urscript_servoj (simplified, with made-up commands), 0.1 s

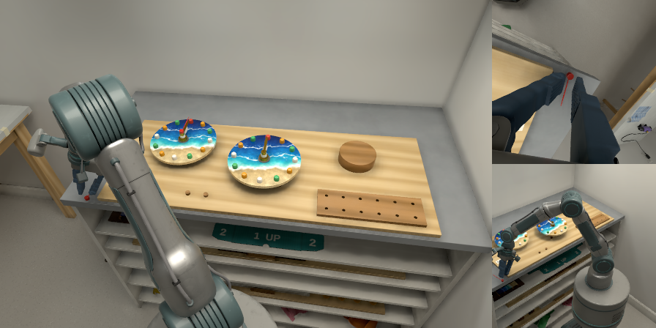R joints -50 24 105 24 42 20, 345 477 44, -8 33 -94, -21 92 34, 17. Torso joints 49. Base. Camera -201 -171 789, 68 19 -71, 21 -98 -5
servoj([-0.8692, 0.4121, 1.8313, 0.4170, 0.7343, 0.3549])
rq_move(208)
set_torso([0.049])
set_base([0.000, 0.000, 0.0000])

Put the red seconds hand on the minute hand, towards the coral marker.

servoj([-0.8792, 0.4383, 1.8148, 0.4195, 0.7226, 0.3598])
